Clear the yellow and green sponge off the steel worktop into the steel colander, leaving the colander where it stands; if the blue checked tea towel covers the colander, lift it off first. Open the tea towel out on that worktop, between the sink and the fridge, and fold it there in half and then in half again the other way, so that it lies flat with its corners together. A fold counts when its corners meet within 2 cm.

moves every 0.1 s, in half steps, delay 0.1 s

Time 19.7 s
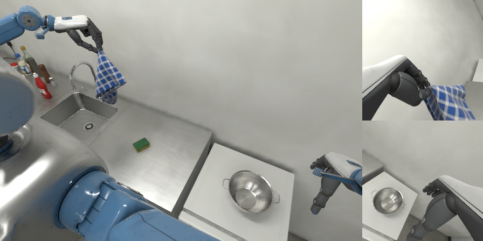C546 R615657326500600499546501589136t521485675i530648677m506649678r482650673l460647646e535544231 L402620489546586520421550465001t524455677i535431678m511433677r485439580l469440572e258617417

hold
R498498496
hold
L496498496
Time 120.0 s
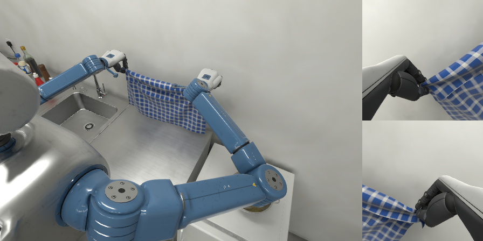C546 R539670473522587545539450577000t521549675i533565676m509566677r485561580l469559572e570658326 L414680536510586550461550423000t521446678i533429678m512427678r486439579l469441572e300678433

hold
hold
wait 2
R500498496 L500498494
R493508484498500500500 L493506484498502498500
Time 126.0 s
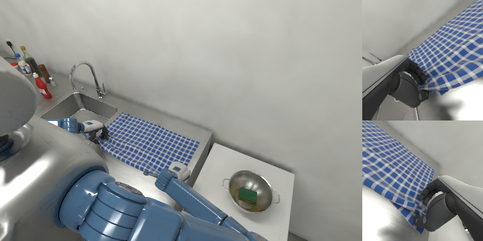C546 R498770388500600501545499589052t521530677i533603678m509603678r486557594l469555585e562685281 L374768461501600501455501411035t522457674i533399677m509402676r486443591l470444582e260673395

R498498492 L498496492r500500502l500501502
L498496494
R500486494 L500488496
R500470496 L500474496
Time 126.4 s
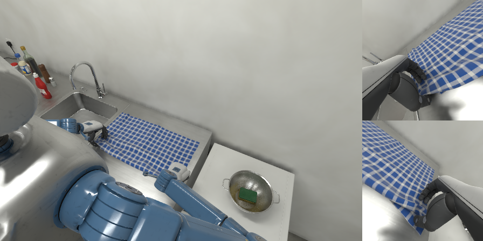C546 R497769387500600501545499589052t521529677i533603678m509603678r486557594l470555585e562685280 L374767460501600501455501411052t521470676i534397678m509397677r486443594l470445585e259672394

R502452498 L500456496
R500440498e515480511 L500442498
R500440500500496500500t500501500e517476513 L504442498500504500500t500499500
R498450506500490500500t500506499i500497499m500498499r500500498l500500499 L506452498500512500500t501494500i500502500m500502500r500500498l501499499
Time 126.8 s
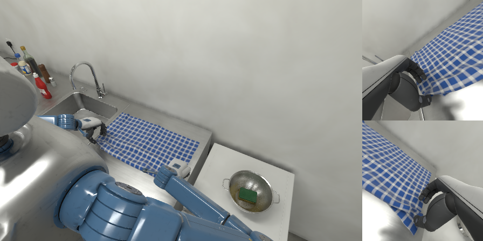C546 R497759387500600501545499589052t521529677i533603678m509603678r486557594l470555585e564682281 L374758460501600501455501411052t521470676i534397678m509397677r486443594l470445585e258667396

R498464508498480500500t500501500i500499500m500499500r500500499l501500500 L506466498500522500500t500499500i500501500m500501500r499500500l501500500
R500474510500470500500t500504500i500498500m500498500 L506476498498530500500t500497500i500502500m500501500
R500478510500464500500t501510498i500496499m500495499r500500497l501501497 L506480496498536500500t500502500r500500501
R500480510500464500500t500501500i500501500m500500501r500500501l500500501 L508480496500538498500
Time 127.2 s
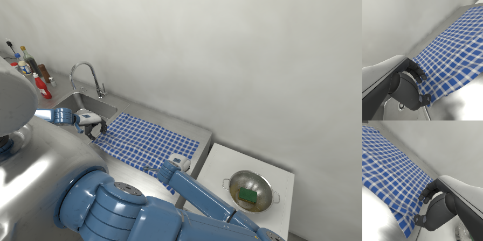C546 R497752389501600501529499596047t521533676i533601678m509602677r486557593l470555584e568676281 L375752460500600501440501420047t521467676i534399678m509398677r486443594l470445585e256657401

R498482510500464502500t500497501i500501501m500501501r500500501l500500501 L506482498500536498500
R499482512502462502500t499493501 L506482498498536498500
R501482514502462502500 L506482498500536498500
R501482514500464502500e519458511 L508482496500536498500
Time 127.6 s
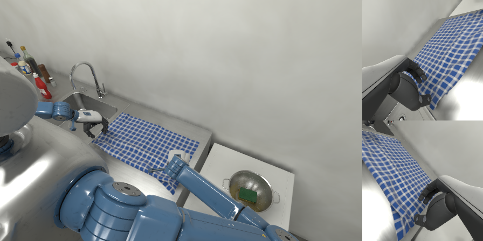C546 R497748393501600501498499600048t521532676i533601678m509601678r486557594l470555585e572666281 L377748459501600501418501442048t521468676i534399678m509398677r486443594l470445585e255647406

R501482512500466502500 L508484496500534500500
R501482512502466502500 L508482498498534498500
R498486510502470502500 L508486496498528498500
R500488506500480502500 L506488498500520498500
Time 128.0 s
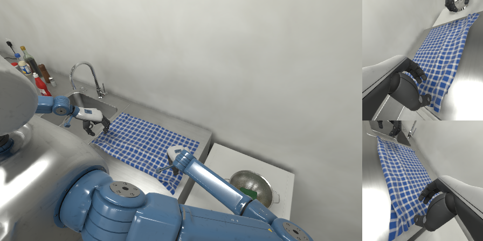C546 R497745396500600501476499597048t521532676i533601678m509601678r486557594l470555585e575660283 L378745459501600500408501462048t521468676i534399678m509398677r486443594l470445585e256644408

R500492502500488502500 L504492496500512498500
hold
hold
hold
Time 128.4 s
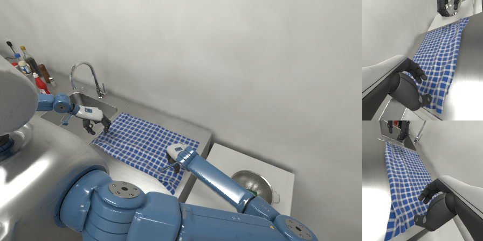C546 R496744397499600501469499595048t521532676i533601678m509601678r486557594l470555585e576657284 L379744459502600500405502469048t521468676i534399678m509398677r486443594l470445585e256643409

hold
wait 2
R500500498 L498500498500500502500
hold
hold
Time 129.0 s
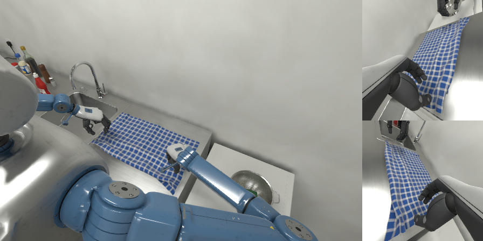C546 R497744397499600501469499595048t521532676i533601678m509601678r486557594l470555585e576658284 L379744459501600500405501469048t521468676i534399678m509398677r486443594l470445585e256644409

hold
R507502512500494500500t500499501i500501500m500501500 L507500512500506500500t500501500i500499500m500499500
R516506531500488500500 L513504527500512500500
R527510555500482500500t500499500 L522510549500518500500
R533512572500474500500 L529514567500524500500
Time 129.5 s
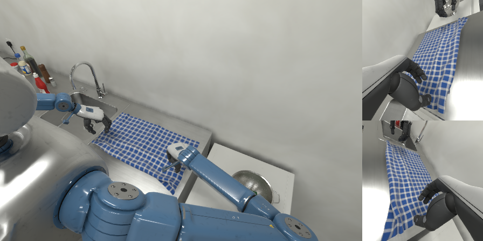C546 R498745400499600501465499594050t521531677i533602679m509602678r486557594l470555585e576657287 L380745462501600500404501473050t521469676i534399678m509398677r486443594l470445585e258647410

R540516584500470500500 L536516578500530500500
R544514590502468500500 L540518584500532500500
R544514590502468500500 L540516584500532500500
R544514590502470500500e486496593 L540516584502534500500
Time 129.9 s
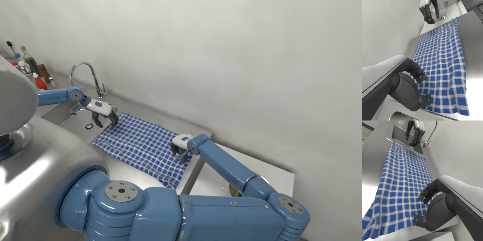C546 R506749417499600500446500584051t521530677i533602679m509602678r486557594l470555585e576655302 L387749479501600499400501493050t521469676i534398678m509398677r486443594l470445585e270663418

R542516590502470500500 L540516584504534500500
R544516590502468498500 L540516584502532500500
R542514590502468498500 L540516584502532500500
R540514588502468500500 L538516584502532502500
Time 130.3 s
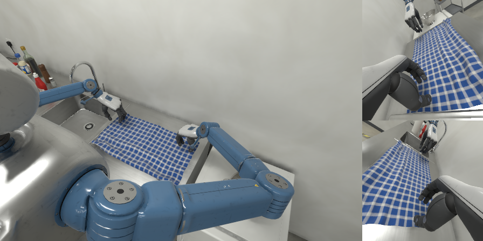C546 R516753440499600500425500566051t521530677i533602679m509602678r486557594l470555585e570658326 L397753500502600498402502522050t521469676i534398678m509398677r486443594l470445585e298678432

R538514580502470500500 L536514576504528502500
R533514570502474498500e447520597 L531510567504524502500
R525508553502482496500e456510580 L522506547504518502500
R516502533502488496500e465506558 L513502529504512502500
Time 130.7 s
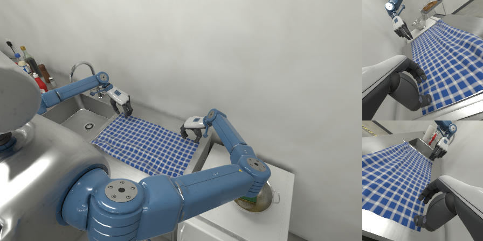C546 R523757456498600499414498550051t521530677i533602679m509602678r486557594l470555585e562663340 L403757515502600498408503540050t521469676i534398678m509398677r486443594l470445585e317679441

R509500512502494498500e478506533 L503500512504506504500
L500496502502502502500
R502498496502500498500
hold
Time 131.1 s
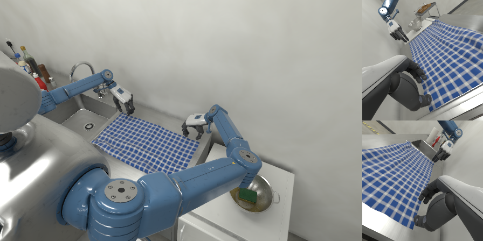C546 R525758461498600500411499545051t521530677i533602679m509602678r486557594l470555585e558663346 L405757519501600499411502545050t521469676i534398678m509398677r486443594l470445585e324678444

R500498498
hold
hold
L500496498
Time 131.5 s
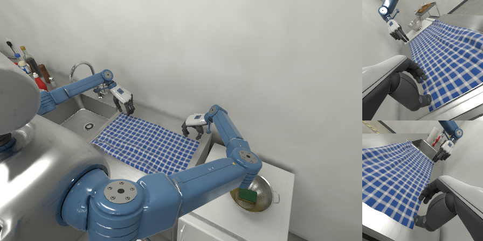C546 R525758461499600500411499545051t521530677i533602679m509602678r486557594l470555585e558663346 L405757519501600499411501545050t521469676i534398678m509398677r486443594l470445585e325678444

L500496498
hold
hold
R498516498 L500514500
R494534498 L502530500
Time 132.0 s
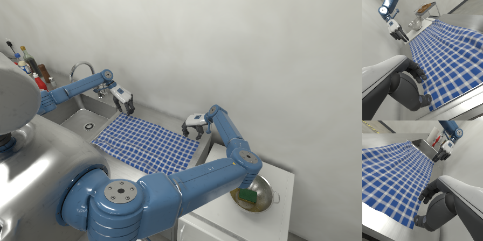C546 R525758461499600500411499545051t521530677i533602679m509602678r486557594l470555585e558663346 L405758520501600499411501545050t521469676i534398678m509398677r486443594l470445585e325678445

R492544496 L502534500
R494538498 L502528500
R496530496 L500524498e528500507
R500526496 L500524496e526498503
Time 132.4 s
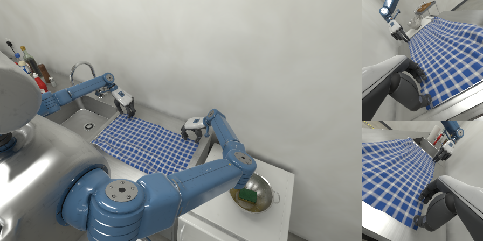C546 R524767461499600500411499545051t521530677i533602679m509602678r486557594l470555585e555667348 L406765520501600498411502545050t521469676i534398678m509398677r486443594l470445585e329680444

R500522496 L500520496
R498520498 L500518494
R500514498 L500516494
Rt500501500 Lt500500501
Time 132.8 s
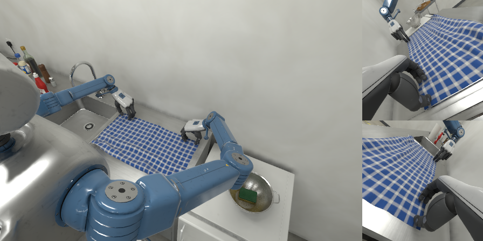C546 R524770461499600500411499545051t521530676i533602679m509602678r486557594l470555585e553670349 L405768520500600499411501545050t521469676i534398678m509398677r486443594l470445585e331679445

Lt501498500i500501500r500500499l500500499
Lt501495500i500503500m500502500r500499497l500499497
Ri500497500m500498500 Lt501489498i499506499m500505499r500500496l501500496
R498510498t500505501i500494500m500495500 L504514494t502479496i499510498m500510498r500500496l501499496
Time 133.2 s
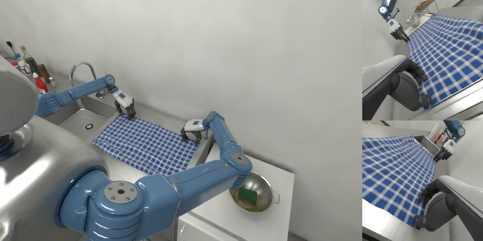C546 R524770461499600500411499545051t522530676i533602678m509602678r486557594l470555585e552670349 L405768520500600500411500545048t521468676i534400678m509399677r486443592l470444583e331679445

R496510498t500505500i500494500m500495500 L506514492t503468492i498515497m500514496r500500496l501499496
R494512498i500493500m500495500 L506512492t502474493i499513497m500512497r500500496l501499496
R492512498t499507500i500493500m500495500 L502510494t501483495i499512498m500510498r500500496
R490512500i500493500m500495500 L502508496t500491497i499510498m500508498r499499496l500499497
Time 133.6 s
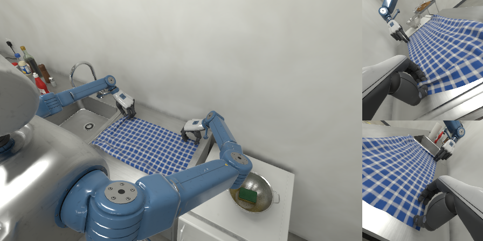C546 R524770461500600500411500545045t522530677i534596679m509596678r486557594l470555585e552670350 L407769519501600499411502545004t524439669i532413675m509413674r487443587l471443578e332680445

R492512498i500493500m500495500 L502508496t501491498i499509499m499508499r499499496l500499497
R490512498t499510499i500492499m500495500 L502508496t501490497i499509498m499508498r499499496l500499497
R490512500t500511499i500492499m500495500 L502508496t501488496i499509498m499508498r500499497l500499497
R492512500t500511499i500492499m500495500 L502508494t501486495i499510498m500510497
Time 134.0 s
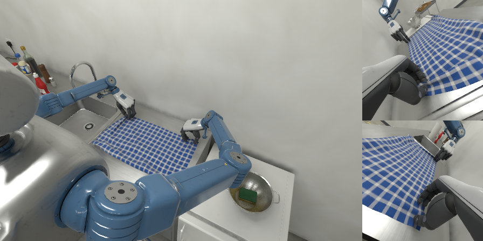C546 R522770462500600500411500545035t521531678i534587678m509589678r486557594l470555585e552670351 L408769519502600499411502545000t523438671i532418675m508417674r486442582l470442574e333681445

R490512500i500494500m500495500 L504508494i499510498r500498498l500499498
R488512499t500511499i500495500m500494500 L506508494t501484494i499510497m500510497l500499499
R488512499t500511499i500495500m500494500e488508511 L506508492t501483494i499511497m500510497r499498499
R488512501t501512499i500494500m500494500 L506510492t501482493m500510496r499498499
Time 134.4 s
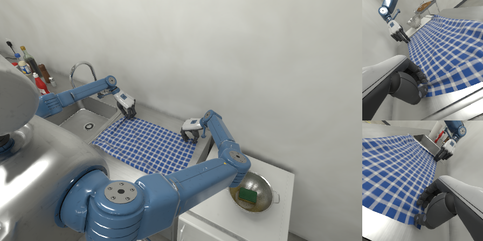C546 R521770462501600500411501545026t520534678i534580678m509583678r486557594l470555585e551670351 L409769519501600499411502545000t523439672i532420676m508419675r486441580l469441572e333681444

R488512501t501512499i500494500m500494500 L506510492i498511497
R488512501t501512499i500494500m500494500 L508510492t501480492i498511496m499510495
R488512499t501512499i500494500m500494500 L508510492m499510496
R488512499t500512498i500495499m500494499 L508510492i498511496
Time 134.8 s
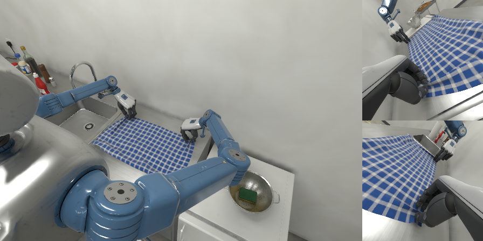C546 R520770463501600500411501545013t521540678i534574679m509576678r486557594l470555585e551669352 L411769518501600499411502545000t524440672i533421676m508420675r485439580l469440572e333681444

R490512498t501512498m500494499 L506510492i498512496m500510496
Rt501512499 L504510492t501479492
R494512496t501510499
Rt501511499 Lt501478491m499511495
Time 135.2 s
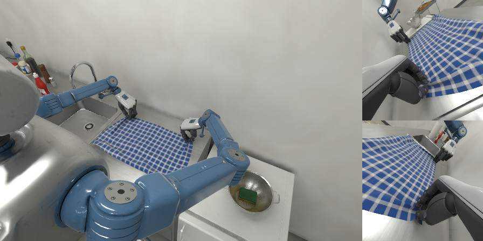C546 R519770464500600500411500545001t521547678i534569678m509570678r486557594l470555585e551669352 L412768517501600499411502545000t524440673i533421677m509421676r485439580l469440572e333681444

Rt501512498 Lt501478491i498513495
Rt501513498
Rt501513498
Rt501513498m500499500 Lt501477491
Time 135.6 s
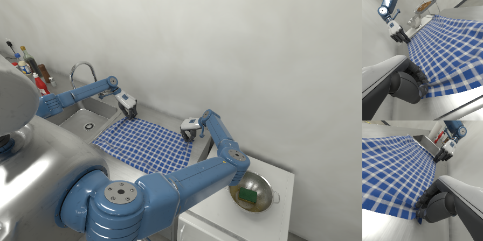C546 R519770464500600500411500545000t521549679i534570678m509571678r486557594l470555585e551669352 L412768517501600499411502545000t523440673i533422676m508423675r485439580l469440572e333681444

Rt501514498
Rt501516495i498497499m500495497r500500499l500500499
Rt503529490i496490497m499488494r500500496l501501497 Lm500511495
Rt505541483i495483493m498482490l501501496 Li497513495
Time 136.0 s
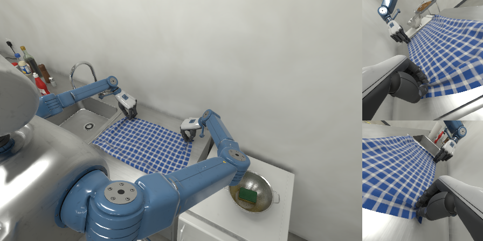C546 R519770464500600500411500545000t520552679i534571678m509572679r486557593l469555584e551669352 L412768517502600499411502545000t523440673i534422676m508422675r485439580l469440572e333681444

Rt505543483i495483493r500500496l501501496 Lt502477490
Rm498482490r500500496l501501496
Rr500500496 Li497514495
Rr500501496l500501497
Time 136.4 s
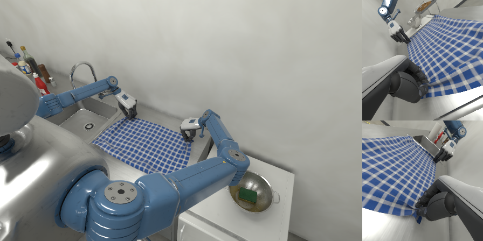C546 R518770464500600500411500545000t520553678i534570678m508571679r486557588l470557579e551669352 L412768517502600499411502545000t523440673i534422677m509422676r485439580l469440572e333681444

Rt505541483r500501496l500501497
Rr500501496l500501497
Rr500501496l500501497 Lm499511495
R496512494l500501497
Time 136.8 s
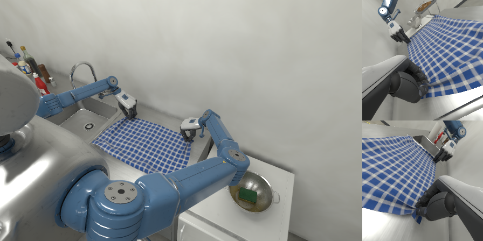C546 R519770464500600500411500545000t521553678i534570678m510571679r486558583l469558575e551669352 L412768517502600499411502545000t523440674i534422677m509423676r485439580l469440572e333681444

R496500494r499501497 L498498494t502476490
R496482494r499502498 L498480494
R498462494 L498462496
R500444494r500502499 L498446494i497515495m499512495
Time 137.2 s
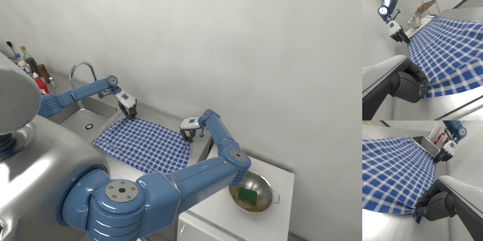C546 R518768464499600500411499545000t521553678i534570678m510571679r486560580l469559573e551669351 L412766517501600499411501545000t524440674i534422677m509423676r485439580l469440572e331681444

R495438488e514474499 L495438488m499512494
R493438482e518470495 L491438482t502475489
R489434473 L489434473500500500500i496515494m499512494
R484432465 L484432467t502474489
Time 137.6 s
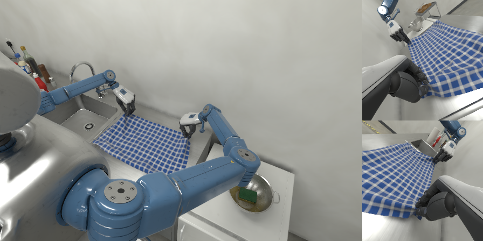C546 R517756461500600501411499545000t521553678i534570678m510571679r486561579l469559572e557663348 L410754515501600500411501545000t524440674i534423678m509424676r485439580l469440572e324678444

R484440469 L484442469e466482500
R489458475 L487458477t502474489
R495478486 L493476486
Lt502474489
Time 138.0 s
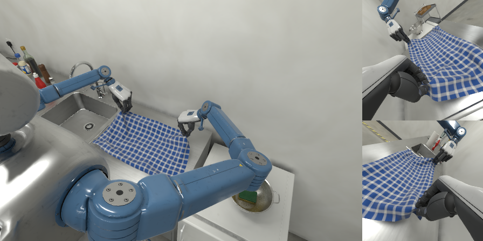C546 R514745456500600501411499545000t521553678i534570678m510571679r486561579l469559572e563657341 L407743509501600500411500545000t523440674i534422678m509424676r485439580l469440572e313674443

hold
Lm499513494
Li497516494
hold
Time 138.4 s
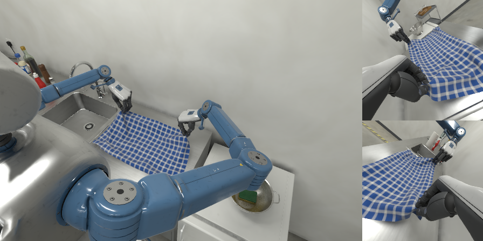C546 R514745456499600500411499545000t521553678i534570678m510571679r486561579l469559572e564657341 L408743509501600499411501545000t523440674i534422678m508424677r485439580l469440572e313674443

R500496494 Lt502473488
R500496494 L500494494
hold
hold
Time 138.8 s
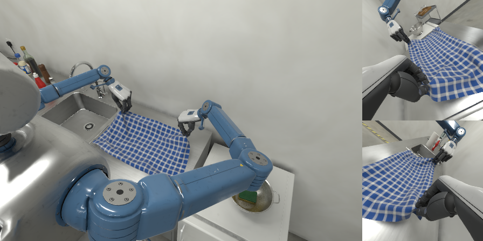C546 R514744456499600500411499545000t521553678i534570678m510571679r486561579l469559572e564657341 L407742509501600499411501545000t523440675i535423678m508424677r485439580l469440572e313674442

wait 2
L500498496
R498494494 L500494494
R496480490 L498480490
R495460484e508480498 L493460484
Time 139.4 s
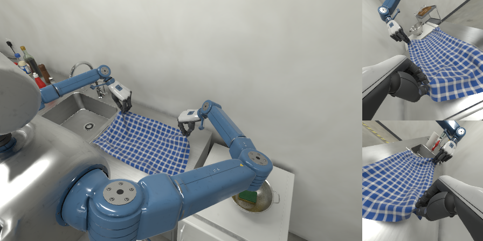C546 R514744455499600500411499545000t521553678i534570678m510571679r486561579l469559572e564657341 L407742509501600499411501545000t523440675i535423678m508424677r485439580l469440572e312674442

R493438474e516468491 L489438478
R490422466e519464485 L487422471
R488412465e519464483 L488414467
R488408465e517464483 L486410467
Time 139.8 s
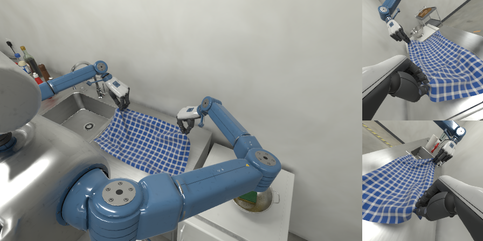C546 R512733451499600501411499545000t521553678i534570678m510571679r486561579l469559572e568650337 L406731505501600500411501545000t523440675i535423678m508424677r485439580l469440572e306670442

R488408467e515464485 L486408469
R488408467e515462485 L486408469
R488410465e513464485 L486410467
R488408465e511464487 L486410467
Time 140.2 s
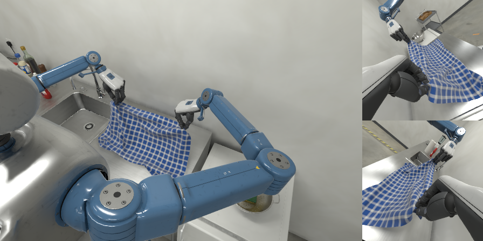C546 R510713444500600501411499545000t521553678i534570678m510571679r486561579l469559572e573641330 L403712498501600500411501545000t523440675i535423678m508424677r485439580l469440572e298663441

R488406465e510464490 L486408467
R486408461e509464488 L484410463
R484410459e509464486 L482410461
R482414455 L480414457
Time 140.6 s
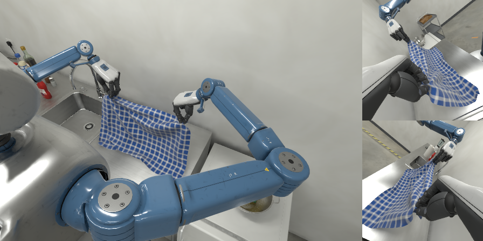C546 R507694437499600501411499546000t521553678i534570678m510571679r486561579l469559572e577633325 L400693491501600500411501545000t523440675i535423678m508424677r485439580l469440572e292656440

R480420451 L478422453
R475426447 L476428449
R473432445 L473434445
R473438441e507470478 L471436441
